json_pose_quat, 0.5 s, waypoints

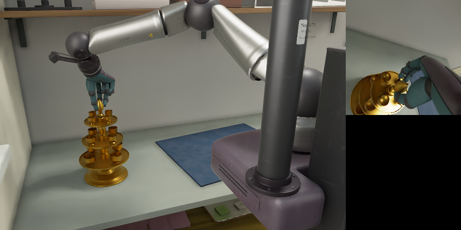R 561 379 272, 0 0 -100, 87 -50 0, 30, tips 15 24 125, 24 69 125, 6 69 126, -10 43 56, -22 41 51. Base. Camera -417 456 569, 89 -31 -34, -33 -94 -1
{"arm": {"position": [0.561, 0.379, 0.272], "rotation": [0.001, 0.866, 0.499, 0.000], "gripper": 0.030, "thumb": [0.015, 0.024, 0.125], "index": [0.024, 0.069, 0.125], "middle": [0.006, 0.069, 0.126], "ring": [-0.010, 0.043, 0.056], "little": [-0.022, 0.041, 0.051]}, "base": [0.000, 0.000, 0.000]}

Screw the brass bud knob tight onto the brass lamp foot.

{"arm": {"position": [0.559, 0.379, 0.272], "rotation": [-0.001, 0.466, 0.885, -0.001], "gripper": 0.029, "thumb": [0.015, 0.027, 0.125], "index": [0.024, 0.067, 0.125], "middle": [0.006, 0.067, 0.126], "ring": [-0.010, 0.040, 0.065], "little": [-0.021, 0.039, 0.059]}}
